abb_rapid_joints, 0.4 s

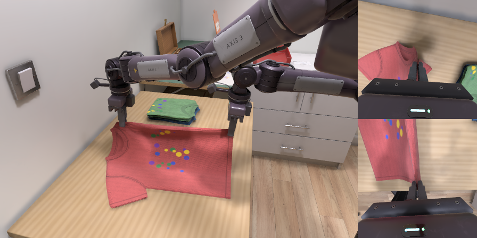R joints -2 2 -41 101 -4 -93 9, 361 28 118, 7 5 -100, 59 -80 0, 4. L joints 49 2 0 30 5 -77 30, 672 260 115, 4 4 -100, 60 -80 -1, 4. Torso joints 893. Base. Camera -60 641 595, 64 -58 -51, -67 -74 -1
T_ROB_R: MoveAbsJ [-2.0,2.1,-40.7,101.5,-4.4,-93.4,8.7], vmax, fine, tool0;
T_ROB_R: g_MoveTo 4.0;
T_ROB_L: MoveAbsJ [49.3,1.8,0.3,29.8,5.1,-76.5,30.2], vmax, fine, tool0;
T_ROB_L: g_MoveTo 3.9;
Set_torso [893.2];
Set_base [0.0,0.0,0.0];

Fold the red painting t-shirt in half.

T_ROB_R: MoveAbsJ [-2.1,2.4,-41.1,101.1,-2.9,-92.8,7.7], vmax, fine, tool0;
T_ROB_R: g_MoveTo 3.2;
T_ROB_L: MoveAbsJ [49.9,1.8,0.4,28.2,4.9,-75.5,30.4], vmax, fine, tool0;
T_ROB_L: g_MoveTo 0.0;
Set_torso [900.1];
